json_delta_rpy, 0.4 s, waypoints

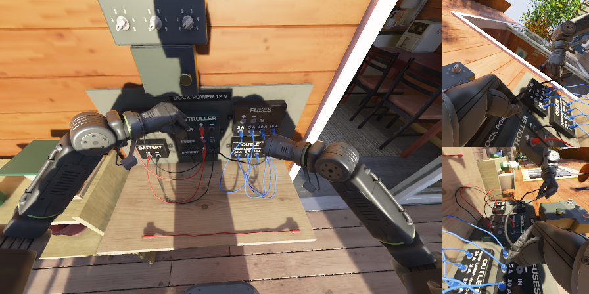R 485 -166 275, 74 7 -67, 17 94 29, 0, tips 12 34 104, 14 41 105, 5 38 53, -9 36 47, -18 35 43. L 486 69 376, 46 -50 -73, -26 71 -65, 0, tips 9 -35 104, 14 -40 105, 6 -38 53, -9 -36 47, -18 -35 43. Base. Camera 134 -5 654, 70 -4 -71, -6 -100 0

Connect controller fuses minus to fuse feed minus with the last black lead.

{"right": {"position": {"x": -27.6, "y": 22.3, "z": -30.3}, "rotation": {"roll": 3.9, "pitch": 3.6, "yaw": -2.4}, "thumb": {"thumb_x": 4.6, "thumb_y": 18.8, "thumb_z": -8.0}, "index": {"index_x": 4.0, "index_y": -18.0, "index_z": -9.0}, "middle": {"middle_x": 0.0, "middle_y": -0.5, "middle_z": 0.2}, "ring": {"ring_x": 0.3, "ring_y": -0.1, "ring_z": 0.0}, "little": {"little_x": 0.4, "little_y": 0.0, "little_z": 0.0}}, "left": {"position": {"x": -53.7, "y": 40.9, "z": -16.0}, "rotation": {"roll": -0.7, "pitch": 0.8, "yaw": -1.5}, "thumb": {"thumb_x": 4.7, "thumb_y": -17.0, "thumb_z": -6.5}, "index": {"index_x": 3.2, "index_y": 15.9, "index_z": -8.1}, "middle": {"middle_x": 0.0, "middle_y": 0.0, "middle_z": -0.1}, "ring": {"ring_x": -0.5, "ring_y": 0.4, "ring_z": -0.6}, "little": {"little_x": 0.3, "little_y": 0.0, "little_z": 0.0}}, "base": {"forward": -0.1, "left": 0.0, "turn_left": 0.0}}
